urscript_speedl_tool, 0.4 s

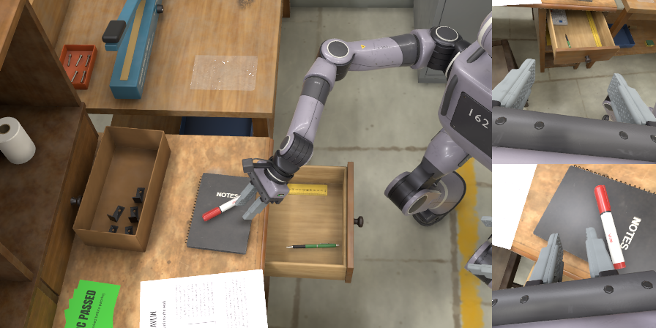R -107 1330 669, -61 73 -32, -44 2 90, 32. L 374 1152 480, -73 57 38, 40 -8 91, 94. Camera 1534, -7 86 51, 100 8 0

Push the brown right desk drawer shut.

speedl(in_tool([-0.181, -0.091, -0.129, -0.25, 0.04, 0.28]), a=5) # right
rq_move(255) # right
speedl(in_tool([0.000, 0.000, 0.000, 0.00, 0.00, 0.00]), a=5) # left
rq_move(0) # left
